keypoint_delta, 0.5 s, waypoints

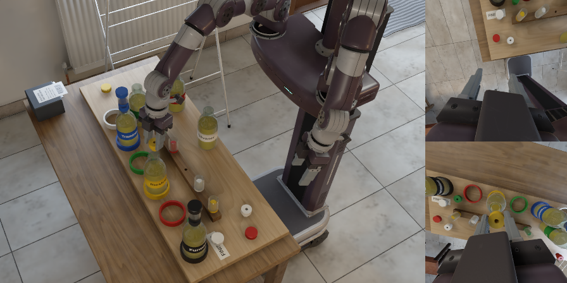R -138 1209 993, -10 99 -14, -81 0 59, 35. L 294 1143 843, -20 98 -3, -17 -1 99, 60. Base. Camera 1478, 3 77 64, 100 -4 0

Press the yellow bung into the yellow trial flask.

R501508490471501519527501479 L500500501 B500500500
